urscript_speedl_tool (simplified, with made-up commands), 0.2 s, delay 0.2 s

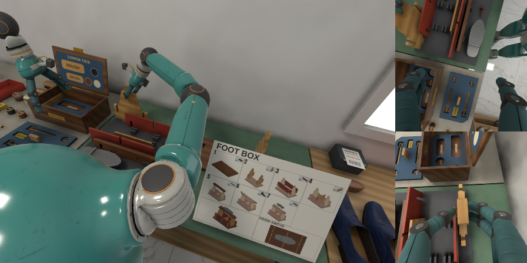R -260 522 813, -47 87 17, 30 -2 95, 20, tips 0 -18 146, 12 19 147, -12 18 147. L -471 440 621, 26 97 -2, -10 1 -99, 126, tips 0 75 145, 12 -74 147, -12 -74 147. Base. Camera 711, 7 66 75, 99 -11 0

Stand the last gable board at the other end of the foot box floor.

right: speedl(in_tool([0.000, 0.000, 0.000, 0.00, 0.00, 0.00]), a=5)
right: rq_move(248)
right: set_thumb([0.000, 0.017, 0.000])
right: set_index([0.000, -0.017, 0.000])
right: set_middle([0.000, -0.018, 0.000])
left: speedl(in_tool([0.000, 0.000, 0.000, 0.00, 0.00, 0.00]), a=5)
left: rq_move(0)
left: set_thumb([0.000, 0.000, 0.000])
left: set_index([0.000, 0.000, 0.000])
left: set_middle([0.000, 0.000, 0.000])
set_base([0.000, 0.000, 0.00])
